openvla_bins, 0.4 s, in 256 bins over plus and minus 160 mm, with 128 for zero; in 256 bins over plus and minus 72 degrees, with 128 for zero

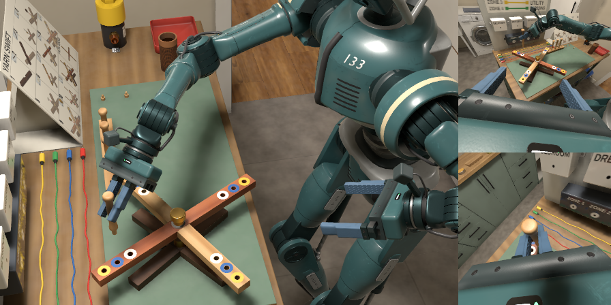R -234 118 1349, -44 90 -8, -83 -37 41, 14. L 193 95 1196, -84 3 54, 45 -52 72, 110. Base. Camera 1221, 0 -73 -69

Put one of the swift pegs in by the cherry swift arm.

133 159 124 128 128 128 1 128 128 128 128 128 128 255 128 128 128
